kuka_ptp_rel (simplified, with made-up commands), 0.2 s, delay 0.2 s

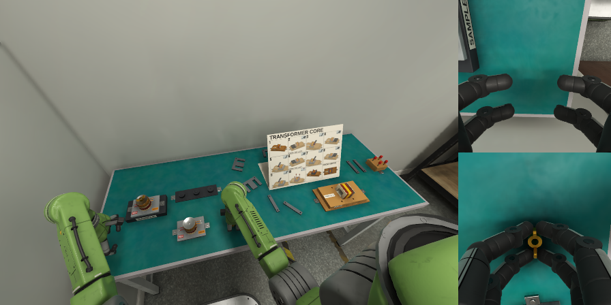R joints -15 -23 54 64 39 -116 -118, 427 -101 19, 0 0 -100, -99 14 0, 2, tips 19 -8 147, 18 9 147, -18 10 147, -18 -9 147. L joints 26 -29 78 57 50 -135 25, 417 359 129, 0 0 -100, -100 -1 0, 44, tips 19 30 131, 18 -30 131, -18 -30 131, -18 30 131. Torso joints 796. Base. Head -12 46. Camera 111 -16 824, 68 -14 -72, -21 -98 0

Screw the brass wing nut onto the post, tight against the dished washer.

R: PTP_REL {A1 -0.12, A2 -0.61, A3 1.34, A4 0.35, A5 0.88, A6 -1.61, A7 1.01}
R: GRIP(0.0)
R: SET_thumb({thumb_x 0.0, thumb_y 9.7, thumb_z -5.3})
R: SET_index({index_x 0.0, index_y -12.3, index_z -6.9})
R: SET_middle({middle_x 0.0, middle_y -12.5, middle_z -6.6})
R: SET_ring({ring_x 0.0, ring_y 11.6, ring_z -7.2})
L: GRIP(43.9)
